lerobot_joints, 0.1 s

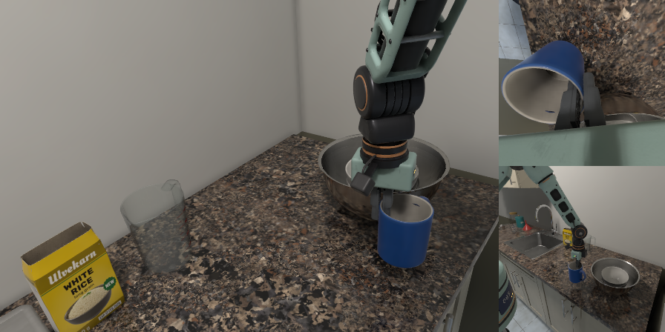R joints -18 40 -8 110 10 32 34, 526 107 111, -3 0 -100, 49 87 -2, 5. Torso joints 305. Camera 32 294 520, 88 3 -48, -3 -99 -12
{"j1.pos": -18.3, "j2.pos": 40.3, "j3.pos": -7.9, "j4.pos": 109.7, "j5.pos": 9.8, "j6.pos": 32.2, "j7.pos": 33.5, "grip.pos": 6, "t1.pos": 304.5}

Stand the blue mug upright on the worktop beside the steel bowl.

{"j1.pos": -17.6, "j2.pos": 45.9, "j3.pos": -6.6, "j4.pos": 109.9, "j5.pos": 10.8, "j6.pos": 26.5, "j7.pos": 32.9, "grip.pos": 0, "t1.pos": 304.6}
